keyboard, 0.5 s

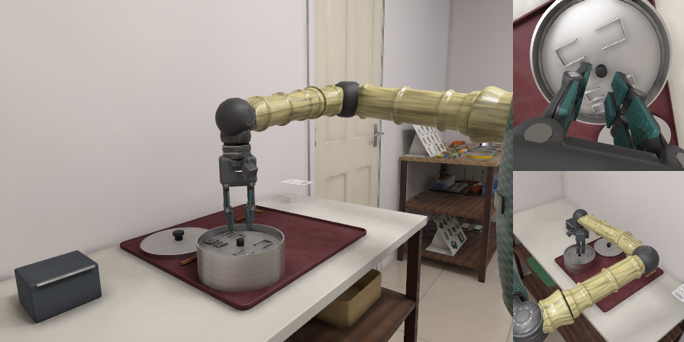R -47 240 744, 0 100 0, -99 0 -13, 30. Base. Camera 361, -1 17 99, 100 4 0

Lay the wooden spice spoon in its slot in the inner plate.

> d4 r9 w105 k4 e33 j1 z6
